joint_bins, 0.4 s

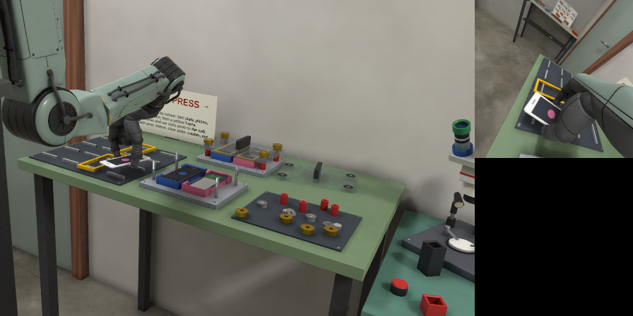R joints 11 0 103 37 -93 -73, 484 54 49, 0 1 -100, 38 93 1, 34, tips 20 19 148, 19 93 150, 8 53 84, -14 49 75. Torso joints 736. Camera -491 -542 431, 91 27 -31, 31 -95 8

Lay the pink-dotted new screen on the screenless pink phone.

131 118 153 119 137 167 44 127 127 128 128 128 128 128 128 128 128 129 127 128
